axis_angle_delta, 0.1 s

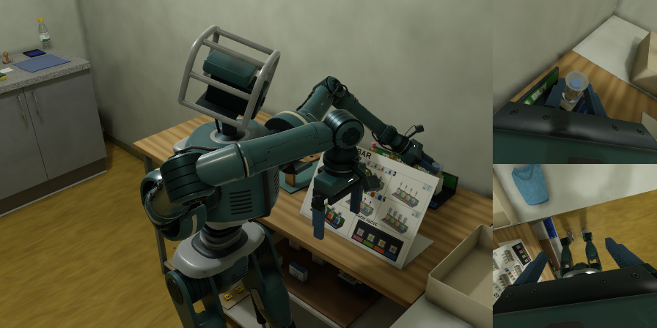R 413 -50 445, 0 0 -100, 0 -100 0, 110. L 221 789 127, 77 37 -52, 43 -90 0, 37. Base. Camera 913 -748 1073, -64 58 -50, 69 72 -4

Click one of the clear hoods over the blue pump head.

right position: 0.0 0.1 0.0
left position: -0.1 0.0 0.4; rotation: -0.22 0.97 -0.11 0.7; gripper: 2.6
base: 0.0 0.0 0.0
